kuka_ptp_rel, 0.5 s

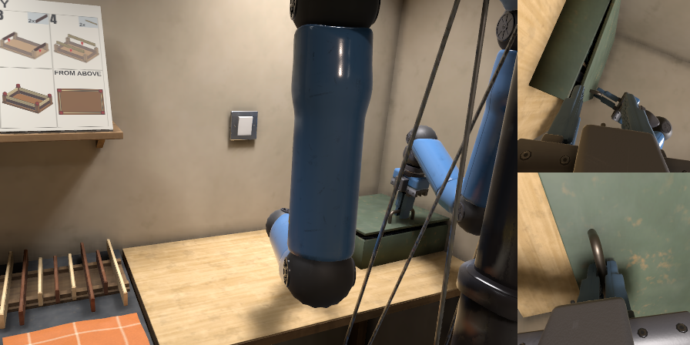R joints 22 2 112 3 -107 -112, 437 -348 131, 13 0 -99, 99 2 13, 10. L joints -22 -15 100 77 -39 16, 426 -69 154, 48 -85 -20, 23 -9 97, 48. Torso joints 755. Base. Camera -424 577 549, 85 -45 -26, -45 -89 5

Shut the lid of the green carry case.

R: PTP_REL {A1 -0.19, A2 0.32, A3 -2.60, A4 -0.66, A5 0.44, A6 -0.02}
R: GRIP(0.3)
L: PTP_REL {A1 0.94, A2 -0.19, A3 -0.02, A4 0.95, A5 -0.96, A6 -0.78}
L: GRIP(50.7)
